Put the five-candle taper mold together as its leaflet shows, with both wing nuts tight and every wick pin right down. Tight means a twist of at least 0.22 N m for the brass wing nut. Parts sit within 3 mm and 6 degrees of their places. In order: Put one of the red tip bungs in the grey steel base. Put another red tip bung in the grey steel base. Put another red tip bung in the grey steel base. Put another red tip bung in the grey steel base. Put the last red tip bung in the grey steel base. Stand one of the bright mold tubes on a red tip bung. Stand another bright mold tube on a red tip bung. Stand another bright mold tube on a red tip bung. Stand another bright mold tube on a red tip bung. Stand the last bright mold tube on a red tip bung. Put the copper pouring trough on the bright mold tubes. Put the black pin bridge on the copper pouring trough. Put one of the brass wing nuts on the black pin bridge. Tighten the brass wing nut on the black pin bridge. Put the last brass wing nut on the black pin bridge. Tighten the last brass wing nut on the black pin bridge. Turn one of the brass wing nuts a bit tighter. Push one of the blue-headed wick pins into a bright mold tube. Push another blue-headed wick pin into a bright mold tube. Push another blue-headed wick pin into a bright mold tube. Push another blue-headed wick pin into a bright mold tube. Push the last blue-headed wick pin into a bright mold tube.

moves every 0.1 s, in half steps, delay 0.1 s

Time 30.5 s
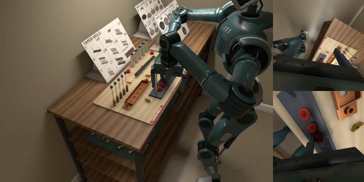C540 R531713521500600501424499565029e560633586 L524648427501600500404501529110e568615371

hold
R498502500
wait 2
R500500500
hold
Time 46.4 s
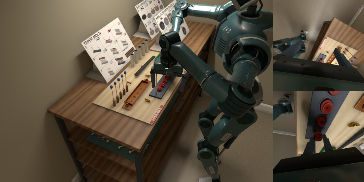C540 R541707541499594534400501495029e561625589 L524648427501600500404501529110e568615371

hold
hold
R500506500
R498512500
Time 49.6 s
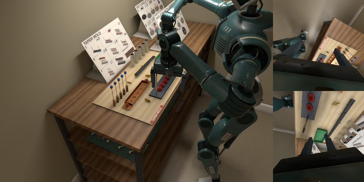C540 R533671558499596527400500495040e575608605 L524648427501600500404501529110e568615371

R460522596490500500500
R460522596488500500500
R460522594488502500500e531512523
R460522594490500502500
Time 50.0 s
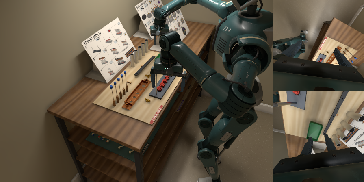C540 R524676579500598518400501495040e584613614 L524648427501600500404501529110e568615371

R460520594490500502500
R460522594488500500500
R460522594488500500500
R460522594490500500500
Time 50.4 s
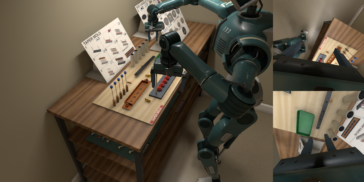C540 R515681599500600510400500495040e587617616 L524648427501600500404501529110e568615371

R461520590490500502500
R465518577492500501500
R474514559494500501500
R485508531496500501500
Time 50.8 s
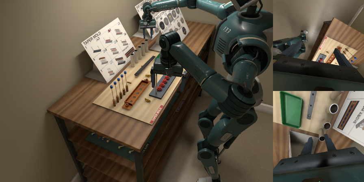C540 R507686621500600501400500496040e580623612 L524648427501600500404501529110e568615371

hold
hold
hold
R498514500
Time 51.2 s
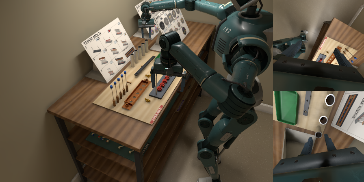C540 R505687623500600500400500496040e579623611 L524648427501600500404501529110e568615371

R498530498
R500544498
R500550500
R500540500
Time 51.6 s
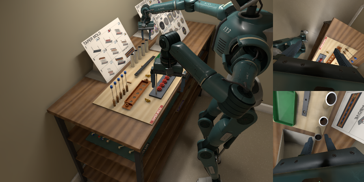C540 R505692623500600500400500496040e579626611 L524648427501600500404501529110e568615371

R500524498
R500510500
hold
R500500500
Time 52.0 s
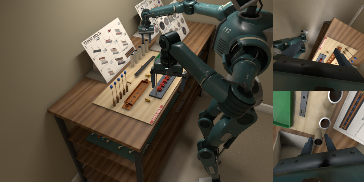C540 R505698623500600500400500496040e578629610 L524648427501600500404501529110e568615371

R500500500500500500475
hold
hold
hold
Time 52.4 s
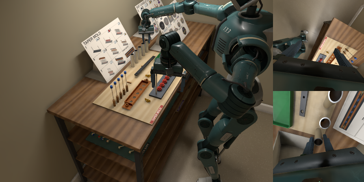C540 R505698623500600500400500496027e578629610 L524648427501600500404501529110e568615371

hold
hold
R500492500
R500482498
R503460491
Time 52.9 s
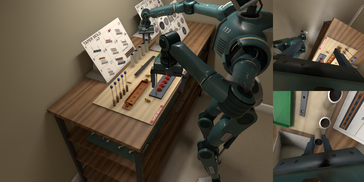C540 R505697623500600500400500496026e578629610 L524648427501600500404501529110e568615371

R507442481500500502500
R522442451499500504500
R535454425499500504500e553468535
R541462413499500506500e546470530
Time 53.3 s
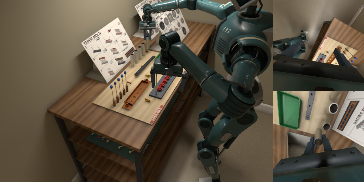C540 R508687615498600500400498496026e583623614 L524648427501600500404501529110e568615371

R543464411499500506500
R543464409499500504500
R541464409499500504500
R541464409499500506500
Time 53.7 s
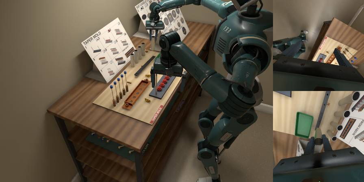C540 R518679596493600500400493496026e592618620 L524648427501600500404501529110e568615371

R541464409499500506500
R543464411499500506500
R541464409499500506500
R541464409499500504500e490476492
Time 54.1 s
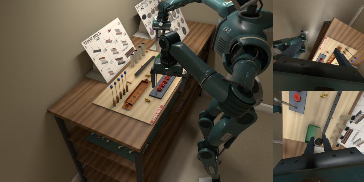C540 R527671577488599500401488496026e595615621 L524648427501600500404501529110e568615371

R541464409499500504500e483472487
R541464409499500506500e479472483
R543466409499500506500
R543470409499500506500
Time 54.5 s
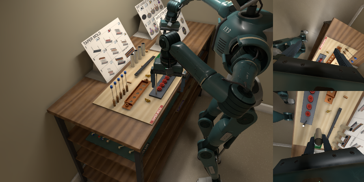C540 R536664557483599500402483496026e592609618 L524648427501600500404501529110e568615371

R539484414499500506500
R531526434
R519568458498498502500
R509596480e476538492
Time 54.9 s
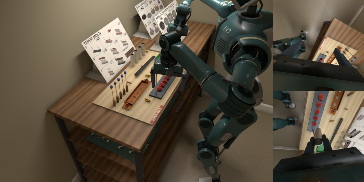C540 R544665541480598500402480496026e584606612 L524648427501600500404501529110e568615371

R503600493e483542497
R502586498
R500564500
R500534502
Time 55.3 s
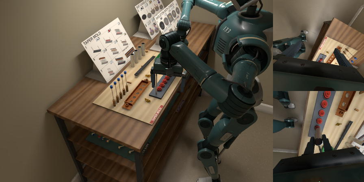C540 R545685539479598499402479495026e579615610 L524648427501600500404501529110e568615371

R500510502
R500500500
hold
R500500500
R500508500
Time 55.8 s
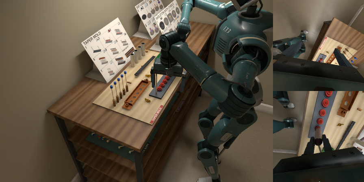C540 R545688539479598499402479495026e579617610 L524648427501600500404501529110e568615371

R500514500
R500514500
R498508500
R498504500
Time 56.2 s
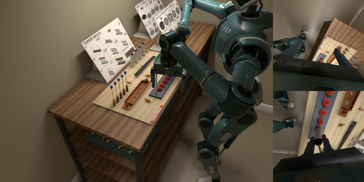C540 R545690539479598499402479495026e579619610 L524648427501600500404501529110e568615371

R498502500
R496500499500500498500
R492500499499500494500
R490502500500500488500
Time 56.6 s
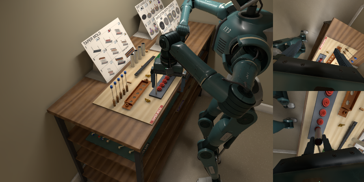C540 R544691539481598498402481495026e578619610 L524648427501600500404501529110e568615371

R488500500501500486500
R488502500501500484500
R487504498501500482500
R492506499501500486500
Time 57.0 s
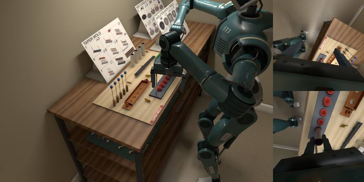C540 R542692539493600499400493495026e576619608 L524648427501600500404501529110e568615371

R494508499500500490500
hold
hold
hold
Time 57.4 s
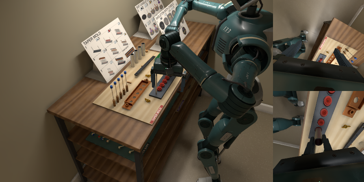C540 R541692539500600499400500495026e573620605 L524648427501600500404501529110e568615371

R500500500
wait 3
R500500500500500500515
R500500500500500500511
hold
hold
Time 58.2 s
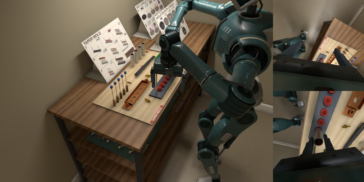C540 R541692539500600499400500495037e573620606 L524648427501600500404501529110e568615371

R500490500
R500468500
R498440502
R495414507
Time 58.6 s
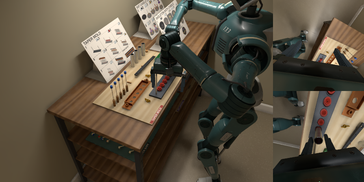C540 R540689539499600499400499495037e574619606 L524648427501600500404501529110e568615371

R489406520502502500504
R475418543
R461440568500504498500
R452462584500506498500
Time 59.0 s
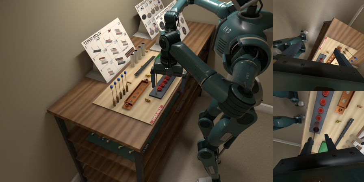C540 R538671544499600500400499496041e578611608 L524648427501600500404501529110e568615371

R449480590500508500500e526496520
R447494591500508500500e521500517
R447504593500506500500
R447514593502506500500
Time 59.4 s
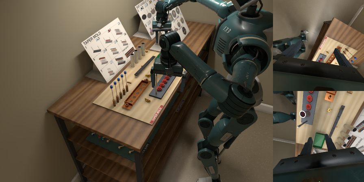C540 R526665563500600499400500501041e583610613 L524648427501600500404501529110e568615371

R447520593502506502500
R449526590500506502500
R451534588500506500500
R450542586502506500500
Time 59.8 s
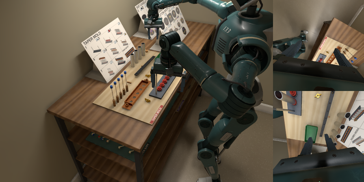C540 R514670585500600499400500506041e583615614 L524648427501600500404501529110e568615371

R450548584502506502500
R453554579502506502500
R458554572500506502500
R464546559500504502500
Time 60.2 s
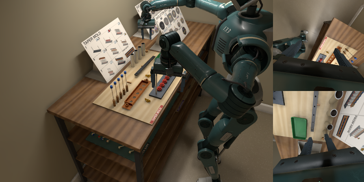C540 R504679601500600500401500510041e579619611 L524648427501600500404501529110e568615371

R473534541502504502500
R485516519
hold
R500500498
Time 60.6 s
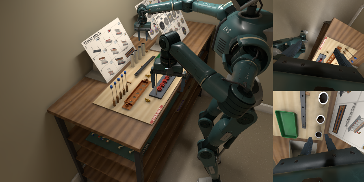C540 R499686611500600500401500513041e574624606 L524648427501600500404501529110e568615371

hold
hold
R498514498
R498530498
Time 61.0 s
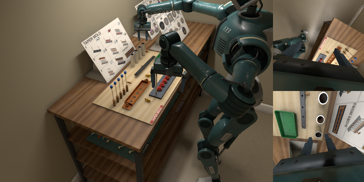C540 R499686611500600501401500513041e574624606 L524648427501600500404501529110e568615371

R500546498
R502552500
R500540500
R500524500
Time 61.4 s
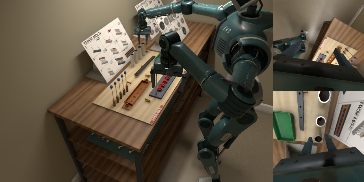C540 R499695610500600501401500513041e573628605 L524648427501600500404501529110e568615371

R500510500
hold
R500500500
R500500500498500500474
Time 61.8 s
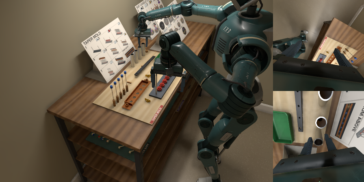C540 R499698610500600501401500513041e573629605 L524648427501600500404501529110e568615371

hold
R500500500500500500500
hold
hold
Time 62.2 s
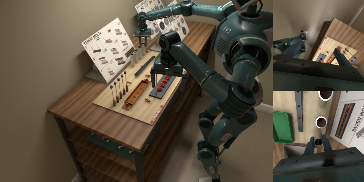C540 R499698610500600500401500513026e573629605 L524648427501600500404501529110e568615371

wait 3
R498492500
R500478498
R504456487
R511440472500500498500
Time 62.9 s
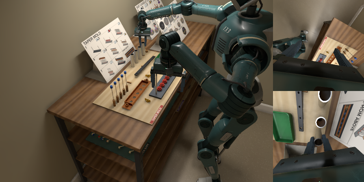C540 R499695610500600500401500513026e573628605 L524648427501600500404501529110e568615371

R523440445499500494500e515460516 Le500502500
R532452419499500492500
R538460406499500492500
R538460406499500492500
